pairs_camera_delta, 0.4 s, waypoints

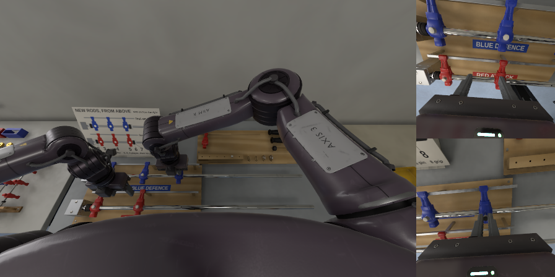R -132 143 610, 0 56 83, 100 0 0, 10. L -329 208 545, 0 67 74, 100 0 0, 60. Base. Head 0 56. Camera 713, 0 -56 -83

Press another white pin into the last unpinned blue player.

R: position x=+0 y=+5 z=+7 rotation rx=+0.1 ry=-0.1 rz=+0.0 grip=-10 | L: position x=+0 y=+0 z=+0 | base forward=+0 left=+0 turn_left=+0.0 | head pan=+0.1 tilt=-0.1
